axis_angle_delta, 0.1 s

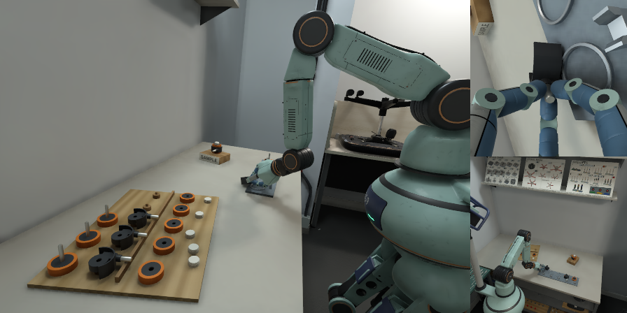R 471 -141 45, 62 -52 -59, -13 68 -73, 5, tips 0 -11 146, 9 6 146, -9 5 146. Base. Camera 340 711 391, 23 -93 -29, -96 -26 9

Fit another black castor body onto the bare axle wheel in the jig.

position: 0.1 0.0 1.0; rotation: 0.61 -0.54 -0.58 2.2; gripper: 0.0; thumb: 0.0 1.0 -0.5; index: -1.4 -0.7 -0.8; middle: 1.3 -0.7 -0.8
